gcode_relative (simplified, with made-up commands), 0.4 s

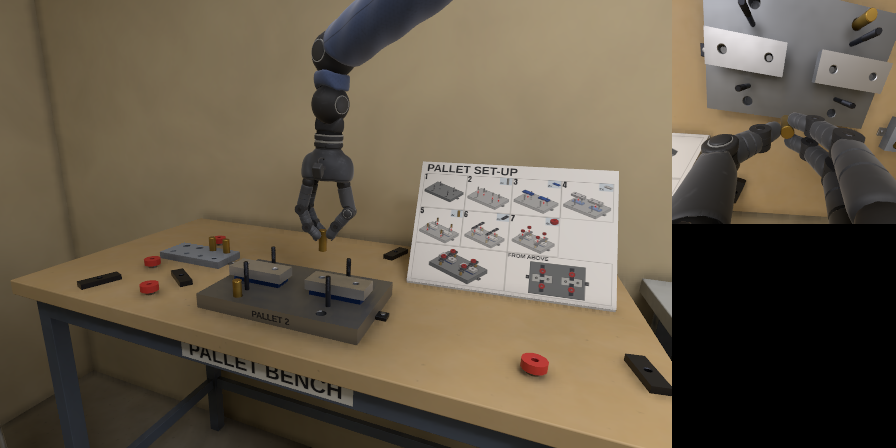R 668 -433 992, 2 4 -100, 20 98 4, 5, tips 0 -14 176, 15 14 178, -15 12 178. Base. Camera -187 -543 1239, 96 10 -26, 10 -99 1

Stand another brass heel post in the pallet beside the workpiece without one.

G91 G1 X-27.0 Y-58.1 Z-24.9 A0.5 B0.3 C-8.3 S0.0
